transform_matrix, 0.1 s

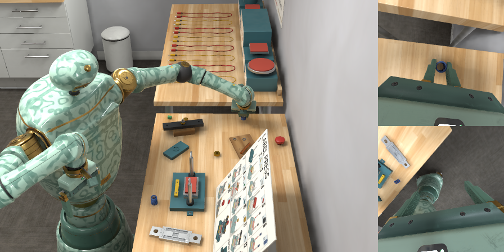R 360 -277 1143, 0 0 -100, 0 -100 0, 110. L 380 732 837, -21 46 -86, 91 41 0, 24. Base. Camera 1171 -887 2147, -45 65 -61, 84 55 -3
right matrix: 1.000 0.000 -0.001 0.360 0.000 -1.000 0.000 -0.277 -0.001 0.000 -1.000 1.143; gripper: 0.110
left matrix: -0.356 0.911 -0.207 0.380 0.785 0.412 0.462 0.732 0.506 0.002 -0.862 0.837; gripper: 0.024
base: 0.000 0.000 0.000

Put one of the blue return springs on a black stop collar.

right matrix: 1.000 0.000 0.000 0.359 0.000 -1.000 0.000 -0.278 0.000 0.000 -1.000 1.143
left matrix: -0.324 0.926 -0.191 0.382 0.803 0.377 0.463 0.710 0.501 -0.004 -0.866 0.863; gripper: 0.000
